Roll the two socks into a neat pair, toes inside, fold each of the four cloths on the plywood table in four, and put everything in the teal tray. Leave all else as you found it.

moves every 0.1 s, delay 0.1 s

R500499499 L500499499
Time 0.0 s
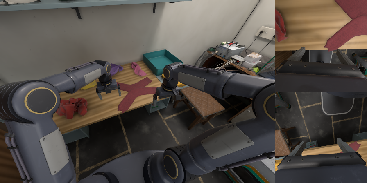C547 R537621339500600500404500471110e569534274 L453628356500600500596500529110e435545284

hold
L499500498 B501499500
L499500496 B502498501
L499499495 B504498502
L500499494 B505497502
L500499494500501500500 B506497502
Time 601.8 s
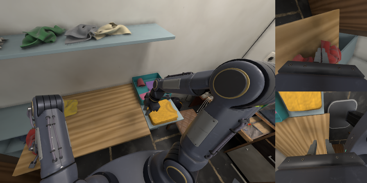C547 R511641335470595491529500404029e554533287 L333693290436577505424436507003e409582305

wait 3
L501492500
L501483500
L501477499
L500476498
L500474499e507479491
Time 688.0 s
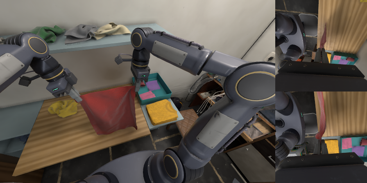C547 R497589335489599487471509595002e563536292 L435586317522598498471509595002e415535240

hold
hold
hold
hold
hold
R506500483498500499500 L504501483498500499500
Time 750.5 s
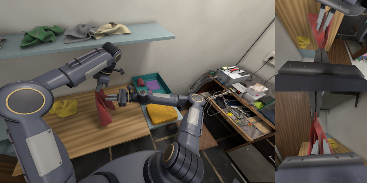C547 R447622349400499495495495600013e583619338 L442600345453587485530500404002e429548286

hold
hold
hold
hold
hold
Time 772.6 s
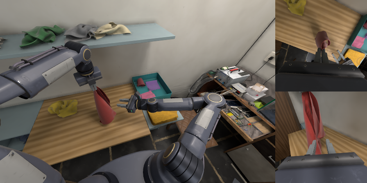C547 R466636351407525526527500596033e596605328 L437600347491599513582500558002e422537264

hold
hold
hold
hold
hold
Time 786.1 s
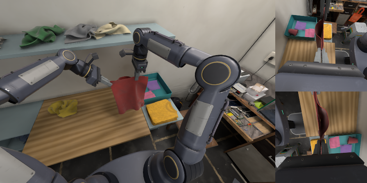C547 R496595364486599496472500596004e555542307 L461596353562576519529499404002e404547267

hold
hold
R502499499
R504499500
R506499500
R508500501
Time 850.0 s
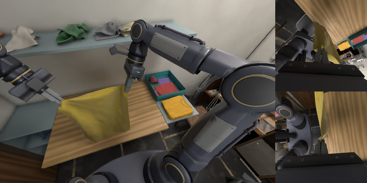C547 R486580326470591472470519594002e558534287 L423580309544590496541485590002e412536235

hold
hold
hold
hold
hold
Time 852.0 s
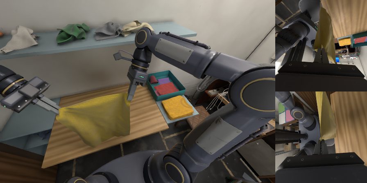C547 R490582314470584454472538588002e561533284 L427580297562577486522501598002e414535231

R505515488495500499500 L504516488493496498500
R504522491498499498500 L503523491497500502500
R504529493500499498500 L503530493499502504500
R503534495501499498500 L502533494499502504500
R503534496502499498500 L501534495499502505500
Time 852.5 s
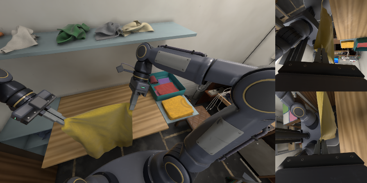C547 R491593309472582449473544586002e562533283 L429592292563575481518509598002e415535230

R502532496502499497500 L501532496500502505500
R502532496502499497500 L502532496500503505500
R502532497502498498500 L501531497500502505500
R502534498502498498500 L501533497500502505500
R502531498501499498500 L501531498500502504500
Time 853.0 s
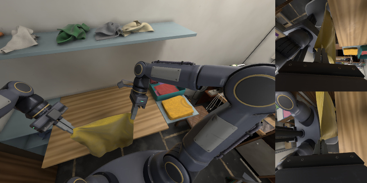C547 R492613308478584451473543586002e559534287 L429611291555580478522512597002e413535233

R501520498501499498500 L500519498
L500506499
hold
hold
hold
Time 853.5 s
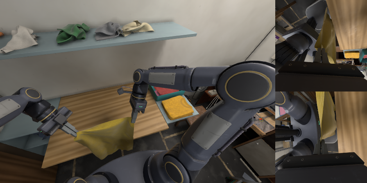C547 R492618307480585452473542586002e558534289 L429617291553581477523513597002e411536234

hold
hold
hold
hold
hold
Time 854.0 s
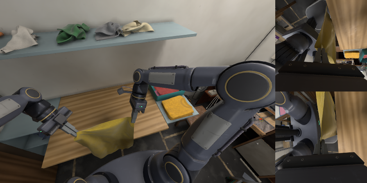C547 R492618307480585452473542586002e558534289 L429616291553581477523513597002e411536234

hold
hold
hold
hold
hold
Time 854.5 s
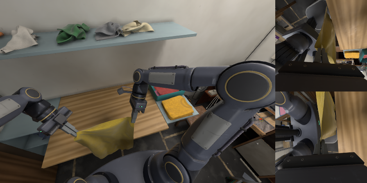C547 R492618307480585452473542586002e558534289 L429616291553581477523513597002e411536234

hold
hold
hold
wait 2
R501520500502500499500 L500520499500501503500
R501541501503499498500 L500540500501502506500
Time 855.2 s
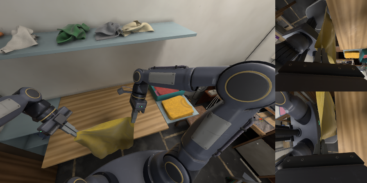C547 R492618308480585452473542587002e558534289 L429617291553582477523513597002e411536234

R501549503504499498500 L499548502502503508500e484509517
R500545504505499499500 L499544503502503508500
R499540507506499499500 L498540506503503507500
R498537512506499500500 L497537511505503506500
R496536519506500500500 L494535518505503506500
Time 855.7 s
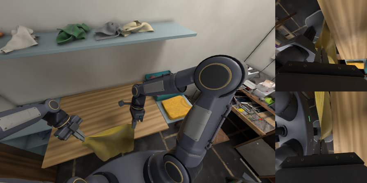C547 R492642310483590459472536589002e550537299 L428641293541588477526513596002e404540244

R493534524506500500500 L493533523505502506500
R492532528506499500500 L492531527505502506500
R492528528506500500500 L492527528505503506500
R492526529506500501500e487517524 L492524529505503505500
R492524531505500501500 L491524530504503504500
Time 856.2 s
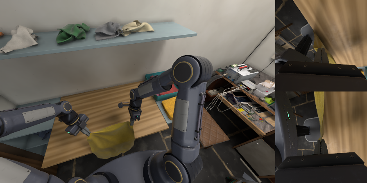C547 R488660324483593468471527592002e540544313 L424658306531594483530508595002e397548258

R491522533504500501500 L490522532503503503500
R490521536504500501500 L490521535504503503500
R489520538504500501500 L489519537504502503500
R489519539504500500500 L489518538504502504500e496524527
R489517538504500500500 L489517538504503504500e497524526
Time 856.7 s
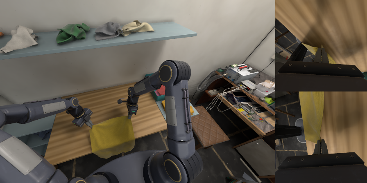C547 R481673345482595474471520594002e531557326 L417670327524596488535503594002e393561276

R489516539505500501500 L489517539504503503500
R489515539505500501500 L489515539504503503500
R489514539504500501500 L489514539504502503500
R488512539504500502500 L489513539505502503500
R488511540505500502500 L489513539505503503500
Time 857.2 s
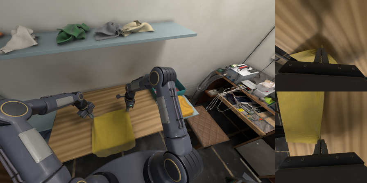C547 R476680363481596480470514594002e525567333 L412678345519598492539500592002e394571287

R488510540505500502500 L489512540504503503500
R488509540505500501500 L488512539504502503500
R488509540505501501500 L489512538505502503500
R489510539505500502500 L489512538505503503500
R489510538506500502500 L489512537505503504500
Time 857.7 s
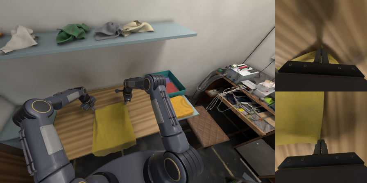C547 R469686385479597488470505595002e519582339 L405685366514599499543495590002e398585298

R489510538507500502500 L489513537506502505500
R489509538507500502500 L489513537507502505500
R490509535507500502500 L490512534507502504500
R494505521 L495506521505501503500
R498501507
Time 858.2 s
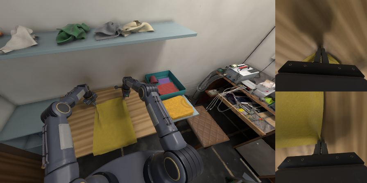C547 R463691404476597498470494595002e513601342 L399692385507599508547490587002e405602308

L500498500
R500498498501500501500 L500499498
hold
R501499499
hold
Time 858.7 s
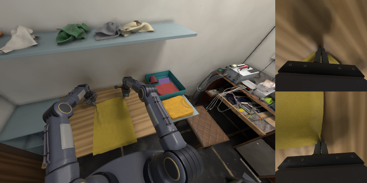C547 R463691405475597499470493595002e513603343 L399692386506599509547489587002e406603309

hold
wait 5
R500499501500500500510 L500500500500500500510
R500499502500500500522 L500500501500500500520
R500499502
R500499501500500500534 L501500500500501500532
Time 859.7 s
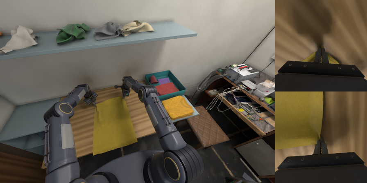C547 R462691406475597499470493595002e513605343 L399692387506599509547489587004e406604309

R500499500
hold
hold
R501498499501500500507 L501497498500500500505
R501489498501500501500 L501489498
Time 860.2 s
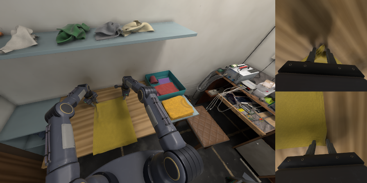C547 R462691406475597499470493595042e512606343 L399693387506599509548489587039e406605309

R501479498501500502507 L501479498500500500505
R501470498502500503500 L501472497e497485496
R501469497502500503500 L501472497e497486495
R501479497501500502500 L501481497e498492497
hold
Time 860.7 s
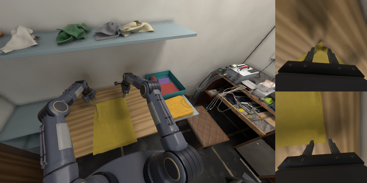C547 R462679406471596502470489595050e516593342 L399681386506599509548489587044e405597307

hold
hold
R505490498499500503500 L503494497499507501500
R510481497498499506503e520492504 L507489495498514501503
R517478496497499507500 L512486493497518501500
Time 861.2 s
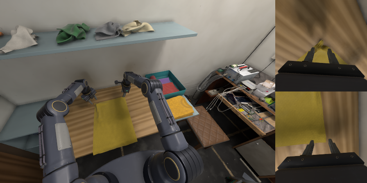C547 R463677406468595501470490595050e517592342 L400680386506600508554490584044e405596307

R523480494497499507505 L516487492497518501504
R528480493497500507500 L519488491497518501500
R533481493497500507500 L522490489497518501500
R534483492497499507500 L525491489497517501500
R537484492497499507503 L526492488497517501500
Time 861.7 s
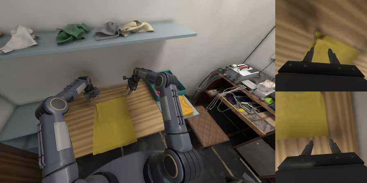C547 R477666403457590495471491595055e534582342 L409674382506600500578495562048e407591307

R538485492497499507500 L527493488497518501500
R537487491497499507500 L526494488497518501504
R534489491497499507500 L525496489497517500500
R531491491496499507503 L524498490497517500500
R528493490496499507500 L522498490495517501500
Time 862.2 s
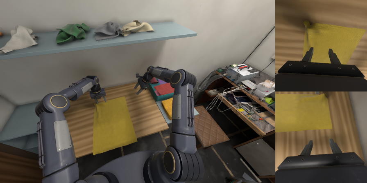C547 R496660399446583490470492595061e552577339 L422671376503600493594499534052e411585307

R525494490497500507500 L522499490494517501500
R525494489497500507500 L522500491494517501500
R526494488496500507500 L522500490493517501500
R525495487496499507500 L521499490493516501500
R524495487496499507500 L522500491494516501500
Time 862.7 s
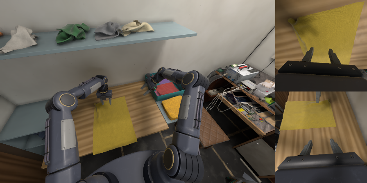C547 R510657394435575484471495595061e565577336 L434671372497598482600503503052e418586310

R523495487496500507500 L522500491494516501500
R523495487497500507503 L521500491493517501500
R523496487497500507500 L522501491493517501500
R522496487496499507500 L522501491494517501500
R520497487496499507500 L521501491494516501500
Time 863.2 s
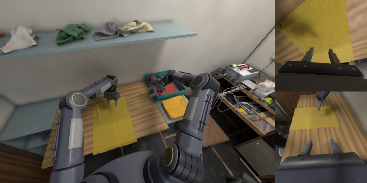C547 R522655388426564479471497596064e575578333 L446672368489595472596503472052e428589314

R518497488496500507500 L520500492494516501500
R517498489497500507500 L519500493494516501500
R516499490497500507500 L519501493493517501500e521513505
R515499490497499506500 L518502493494516503500e523513505
R514499491497499506500 L519503493495515505500e527511503
